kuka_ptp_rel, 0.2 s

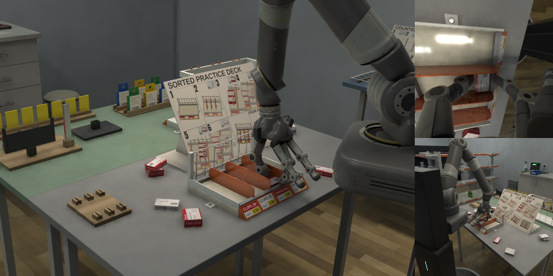R joints -25 36 -46 137 37 45 129, 357 -78 52, -16 10 -98, -91 37 19, 41, tips 0 -33 176, 30 123 158, 0 31 178, -30 118 163. Torso joints 756. Base. Camera 20 1178 680, 37 -85 -37, -91 -41 3

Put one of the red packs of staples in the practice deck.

PTP_REL {A1 -0.26, A2 -0.31, A3 -0.18, A4 0.44, A5 0.00, A6 -0.18, A7 0.03}
GRIP(41.1)
SET_ring({ring_x 0.0, ring_y 1.2, ring_z -0.8})
